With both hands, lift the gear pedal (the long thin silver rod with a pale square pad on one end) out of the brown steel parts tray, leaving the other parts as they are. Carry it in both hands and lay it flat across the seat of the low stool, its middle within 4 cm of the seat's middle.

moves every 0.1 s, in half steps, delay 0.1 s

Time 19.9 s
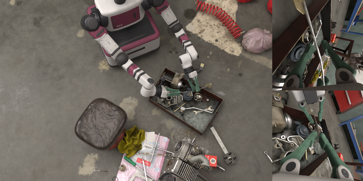C568 R533985434593537504528440425006e445948479 L562996440532551421548419467024e533966543

hold
L502498508505502503500
L506496513511506503500
L509490516515510502500
L511486518518514503500
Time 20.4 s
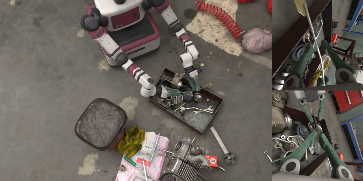C568 R533985434593537504528440425006e445948479 L562996442529556423548422461024e536964544

L517488518521516502500
L528492517525516499516
L533494516527516499500
L538502517527514501533
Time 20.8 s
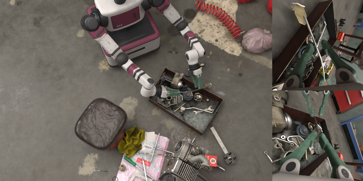C568 R533985434593537504528440425006e445948479 L566993445521567429544429445024e543960543

L542510517527512501500
L543516519527512501530
L541520520528512503500
L539524520528512503500
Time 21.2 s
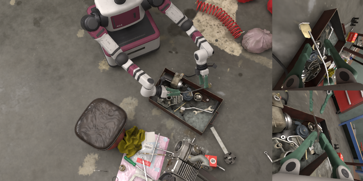C568 R533985434593537504528440425006e445948479 L575995449513581443537443427044e549952538

L534524520523510502500
L527520515519508503500
L520516511517508502500
L513510509512506499500
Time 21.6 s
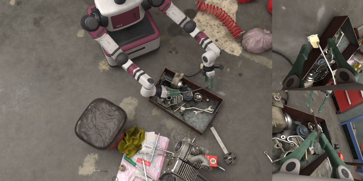C568 R533985434593537504528440425006e445948479 L583999453506591459531460414058e553944528

L506504507
L502500501502500499500
hold
hold
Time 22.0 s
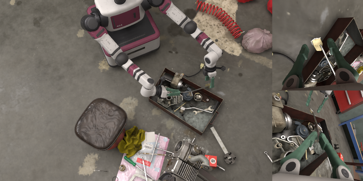C568 R533985434593537504528440425006e445948479 L585999455506593463530463412058e553943527

L501512496505500496496
L502526493512502492493
L502530491514502490500
L502526491514500490490
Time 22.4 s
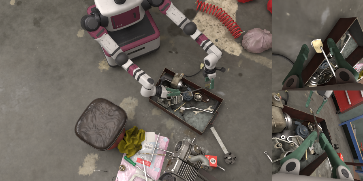C568 R533985434593537504528440425006e445948479 L585999454508594467528466410058e552941523

L502520493512500492500
L501514496509500493500
L499508498505500495500
hold
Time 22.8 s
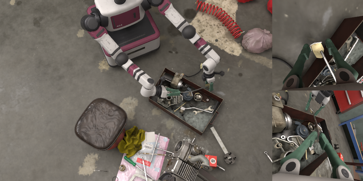C568 R533985434593537504528440425006e445948479 L585999452513596476526473407048e549936514

L500500500500500500500
L500500500500500500460
L502500499500500500460
L500500500500500500460
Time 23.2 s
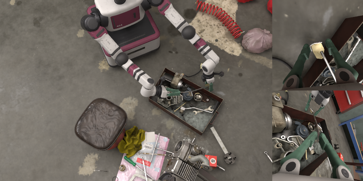C568 R533985434593537504528440425006e445948479 L585999452514596477525474407048e549936514

hold
L500500500500500500460
L500498500500500500464
L500498500
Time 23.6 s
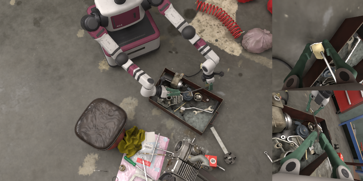C568 R533985434593537504528440425006e445948479 L585999452514596477526474407029e549935513

hold
hold
hold
hold
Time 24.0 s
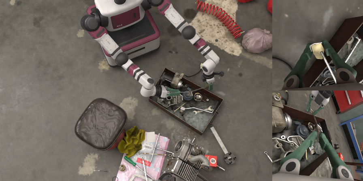C568 R533985434593537504527440425006e445948479 L585999452514596477526474407027e549935513

hold
R498498501 L499496502
R498496499 L499492504500500500500
R498494499502498499500 L498488507
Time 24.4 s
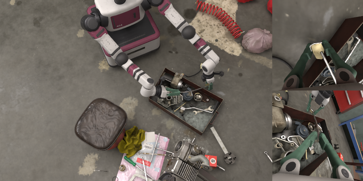C568 R533985434593537504528440425006e445948479 L585999453514596477527474407027e549936514

R495492497 L494484510500498500500
R493490498502496499500 L492478515500498500500
R491486496504494499500 L487470520501496502500
R486480494504494499500 L479460522502494501500
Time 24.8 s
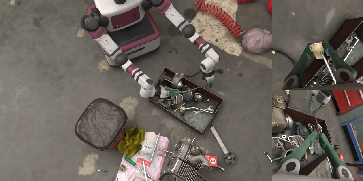C568 R532983434593537508530441425006e444948478 L583999455515597479531475408027e550941519

R478476489502494499500 L471454523502494501500
R469472486502494501500 L458444522501494504500
R462466483503496503500 L449438518500494508500
R454464477500498506500 L439438511496494509500
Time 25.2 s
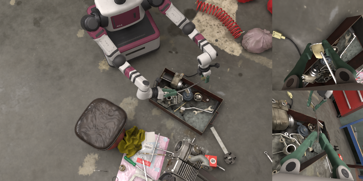C568 R526978432592537513534443425006e441948476 L576995460514597482541478411027e551945527

R447464473498498509500 L432440502495496512500
R442464470498500509500 L426444493495500514500
R437466467496502509500 L422448486494502514500
R435466466495504512500 L420454480492502515500
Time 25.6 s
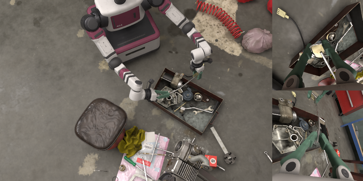C568 R513970426589543513538444426006e435951473 L561982460507598480549479415027e550947528

R432466465495506512500 L419456477492504515500
R430470463495506512500 L418460473492506515500
R430472463493506512500 L419464468490506515500
R428472464493508512500 L418468466490506515500
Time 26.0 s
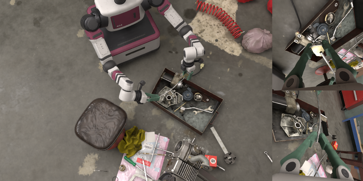C568 R498963418585552507540444427006e426951468 L543973455497597474552480417027e546948523

R425474462494510514500 L416470465490508515500
R425476460494510514500 L415472463490508515500
R425476460491510513500 L417474461488508516500
R423478461491510513500 L416476459488508516500
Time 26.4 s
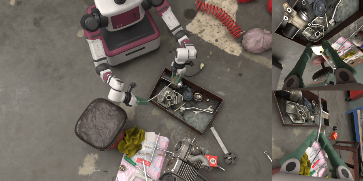C568 R480957409579561498541445428006e416949463 L525967447485593467553480418027e538949516

R423482461494510514500 L416478459488508516500
R421484462494510514500 L416482459488508518500
R421484462493510512500 L416482457488508518500
R421486462493510512500 L416484457488508516500
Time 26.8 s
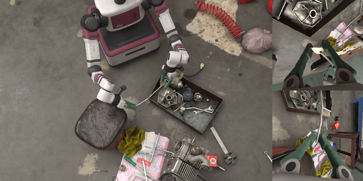C568 R463953400572568488541445428006e404945458 L506962438472588461553480417027e528949509

R421490462493510512500 L416486457490508515500
R421492462493510512500 L416488457490508515500
R419496462493510512500 L416490457490508515500
R419498460495510512500 L417492456490508515500
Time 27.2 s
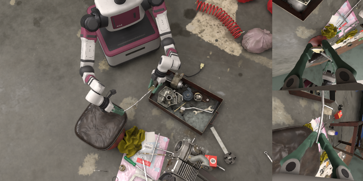C568 R442951390563575478541445427006e391938455 L486960428460580456551480416027e515948502

R419500460494510510500 L417494456490508515500
R419502460494512510500 L417496456489506513500
R419506462494512510500 L417498456491506513500
R419510462496510509500 L417502456491506513500
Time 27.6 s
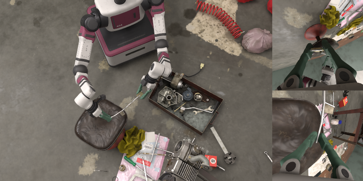C568 R426951382556578472539445426006e385934454 L470959419451574454550480416027e507946499

R421514462498510509500 L420504458491506513500
R426516464498508509500 L425504462493506512500
R433516469498508507500 L433504467494504510500
R446514476497508505500 L446506471496504507500
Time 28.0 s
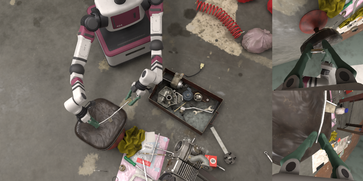C568 R408954374550580467537446425006e381928452 L452960411442567453548481414027e499939494

R457514481499506504500 L458506476495504505500
R467512484 L466504482
R474510488501504502500 L473502487497500503500
R481508491 L480502489
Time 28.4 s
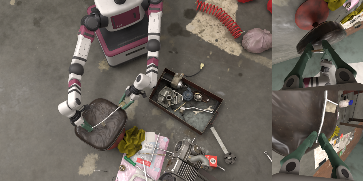C568 R399957370547581465536446424006e382922450 L443961406439564453546481413027e495931489

R486508494501502502500 L487502491499500502500
R491504496 L492502494
R495502497 L495500495
R495502497 L495500495
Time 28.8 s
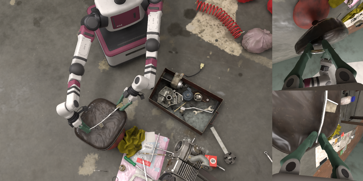C568 R396958368546581464535446423006e383919449 L440962405437563453546482413027e493925487

R493502498501502502500 L495500495498500501500
hold
hold
hold
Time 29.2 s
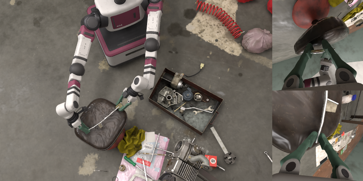C568 R395959368545582464535447423006e384918448 L440962404437562454546482413027e492923487

R502504499500500500500 L503504497499498498500
R503508497498500501500 L505506496499498496516
R503504497 L503504497499498496500
L501502498
